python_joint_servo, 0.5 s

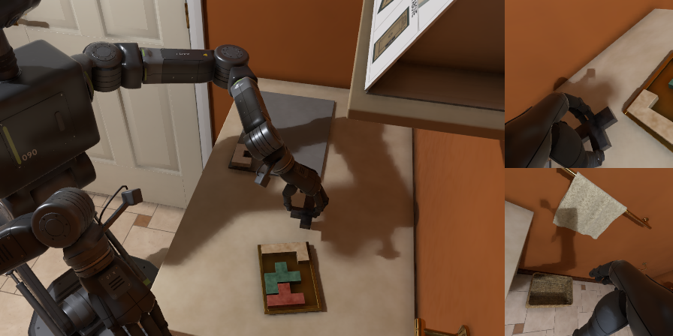R joints 90 29 -64 85 -124 91 -132, 598 -138 258, 0 0 -100, 100 0 0, 96, tips 15 -12 123, 21 106 124, 4 106 125, -13 107 122, -28 104 102. L joints 72 60 -76 97 44 -72 71, 555 376 63, 2 1 -100, -88 -48 -2, 49, tips 15 -14 124, 24 -78 126, 6 -78 125, -10 -42 57, -22 -41 51. Torso joints 291. Base. Camera 984 -307 970, -48 54 -69, 75 66 0
right.servo_j([1.573, 0.509, -1.110, 1.489, -2.161, 1.594, -2.309])
right.gripper.move(0.096)
right.move_thumb(0.015, -0.012, 0.123)
right.move_index(0.021, 0.106, 0.124)
right.move_middle(0.004, 0.106, 0.125)
right.move_ring(-0.013, 0.107, 0.122)
right.move_little(-0.028, 0.104, 0.102)
left.servo_j([1.264, 1.047, -1.329, 1.690, 0.767, -1.264, 1.235])
left.gripper.move(0.049)
left.move_thumb(0.015, -0.014, 0.124)
left.move_index(0.024, -0.078, 0.126)
left.move_middle(0.006, -0.078, 0.125)
left.move_ring(-0.010, -0.042, 0.057)
left.move_little(-0.022, -0.041, 0.051)
torso.move(0.291)
base.move(0.000, 0.000, 0.000)

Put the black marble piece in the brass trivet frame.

right.servo_j([1.570, 0.510, -1.111, 1.494, -2.162, 1.594, -2.306])
left.servo_j([1.355, 0.523, -1.365, 1.236, 0.665, -1.474, 1.455])
left.gripper.move(0.034)
left.move_thumb(0.017, -0.046, 0.117)
left.move_index(0.023, -0.062, 0.123)
left.move_middle(0.006, -0.061, 0.121)
left.move_little(-0.021, -0.041, 0.051)
torso.move(0.292)
